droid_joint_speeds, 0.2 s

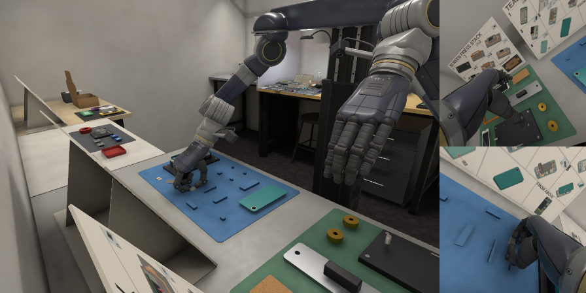R joints 39 46 -85 99 14 -82 61, 512 -118 -4, 0 0 -100, 99 -14 0, 6, tips 18 32 106, 18 61 107, 6 43 74, -10 40 66, -21 39 60. L joints 59 55 -47 123 48 -110 27, 430 268 192, 0 0 -100, -100 0 0, 96, tips 15 12 123, 21 -106 124, 4 -106 125, -13 -107 122, -28 -104 102. Torso joints 529. Base. Camera 836 436 386, -57 -73 -38, -77 63 -5

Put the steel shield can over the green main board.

[0.00, 0.00, 0.00, 0.00, 0.00, 0.00, 0.00, 0.96, 0.000, 0.011, -0.004, 0.000, -0.005, 0.000, 0.000, 0.000, -0.008, 0.000, 0.000, -0.010, -0.001, 0.000, -0.005, 0.00, 0.00, 0.00, 0.00, 0.00, 0.00, 0.00, 0.00, 0.000, 0.000, 0.000, 0.000, 0.000, 0.000, 0.000, 0.000, 0.000, 0.000, 0.000, 0.000, 0.000, 0.000, 0.000, 0.000, 0.000, 0.000, 0.00]
